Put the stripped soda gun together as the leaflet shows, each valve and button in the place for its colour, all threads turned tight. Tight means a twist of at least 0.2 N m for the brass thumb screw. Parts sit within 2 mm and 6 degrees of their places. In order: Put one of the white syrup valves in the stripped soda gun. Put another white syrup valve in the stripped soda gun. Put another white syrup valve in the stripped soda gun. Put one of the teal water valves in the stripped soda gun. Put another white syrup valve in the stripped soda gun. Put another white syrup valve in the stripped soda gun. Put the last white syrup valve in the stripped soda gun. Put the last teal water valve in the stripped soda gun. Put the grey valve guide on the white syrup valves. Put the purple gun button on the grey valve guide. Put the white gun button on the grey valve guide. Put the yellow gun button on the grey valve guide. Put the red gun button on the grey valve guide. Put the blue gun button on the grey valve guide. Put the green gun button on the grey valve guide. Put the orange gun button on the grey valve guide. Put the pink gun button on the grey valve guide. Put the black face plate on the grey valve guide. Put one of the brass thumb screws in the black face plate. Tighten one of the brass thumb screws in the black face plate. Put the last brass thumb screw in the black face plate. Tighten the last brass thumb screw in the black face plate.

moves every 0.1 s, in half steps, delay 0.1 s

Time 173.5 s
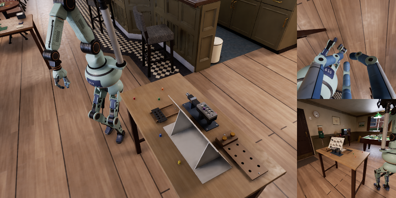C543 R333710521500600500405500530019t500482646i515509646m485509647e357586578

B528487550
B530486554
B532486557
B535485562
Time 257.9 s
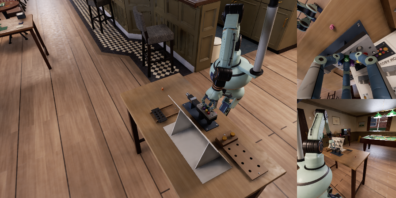C543 R578723466483599504431491428019t500482646i515509647m485509646e610605527

R503486500
R503472500
R494462512
R478464527
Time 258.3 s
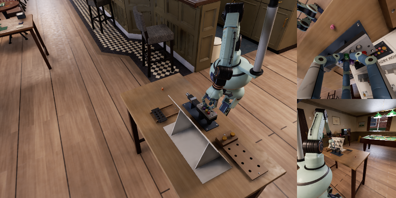C543 R579719466483599504431491428019t500482646i515509647m484508646e611602530

R453478550500498497500
R432492569501500494500
R421500579501500494500
R419502578499500496500
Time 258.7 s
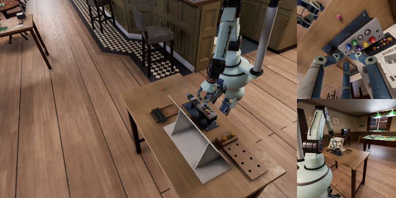C543 R567715478486599503431493428019t500482646i515509647m484508646e607599538

R423506580499500496500
R425510581499500496500
R427516582499500496500
R427522582499500496500
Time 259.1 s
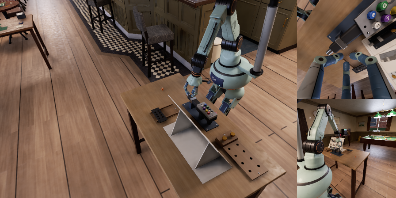C543 R551716495490599502431495428019t500482646i515509647m484508646e600598545

R429526583500500497500
R434528582500500497500
R435530584500500497500
R435532584499500496500
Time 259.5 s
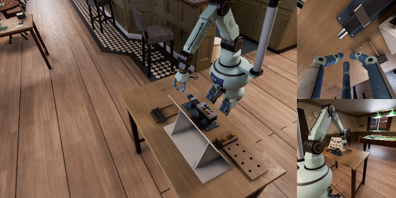C543 R536722513493600501431496428019t500482646i515509647m484508646e591601550

R435530584499500496500
R435532584500500497500
R437530580500500497500
R441528574500500497500
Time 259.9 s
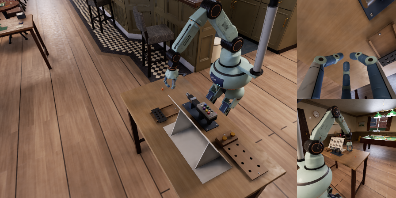C543 R522729531497600500431498428019t500482646i515509647m484508646e581607556

R449524566500500497500
R458522557500500497500
R467522542
R476522531
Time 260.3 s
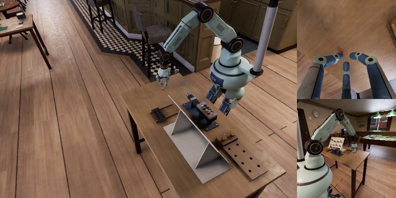C543 R511734545500600500431500428019t500482646i515509647m484508646e573613561

R486520515500500500500
R496516505
hold
R500502500
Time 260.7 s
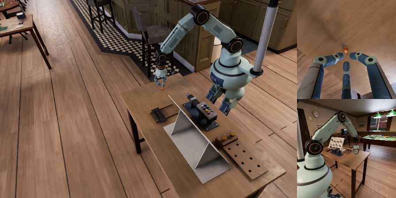C543 R509738548500600500431500428019t500482646i515509647m484508646e571615561

R500500500
hold
hold
R503514500t500498500i502501500m498501500
R503528500
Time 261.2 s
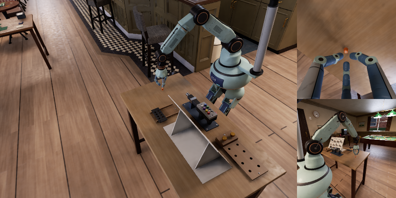C543 R509740548500600500431500428020t500482646i516509647m484509646e570616561

R503536500
R501536502
R500528500500502500500
R500520500
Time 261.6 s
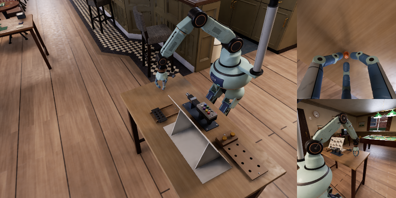C543 R509747548500600500430500428023t500480646i517510647m483510646e567620560

R500508500
hold
hold
Rt500504500i495497500m504498500
hold
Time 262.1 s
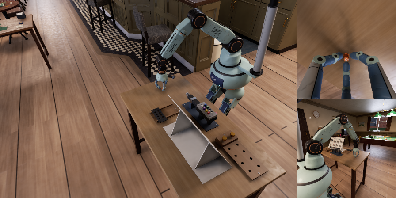C543 R509748548500600500430500429023t500481646i517510647m483509647e567620560

Rt500504501i495497500m504498500
Rt500504501i495497500m505498500
Rt500505500i495497500m504498500
Rt500506500i495497500m505497500
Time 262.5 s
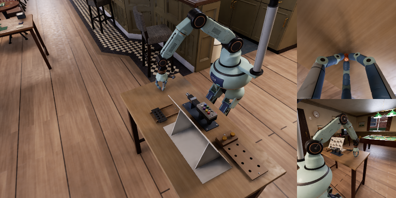C543 R509748548500600500430500429012t500486647i511507647m488507647e567620560

Rt500503498i496497497m504498498
Rt500506496i492495494m508495495
Rt500509494i488493491m512493492
Ri488493493m511494493
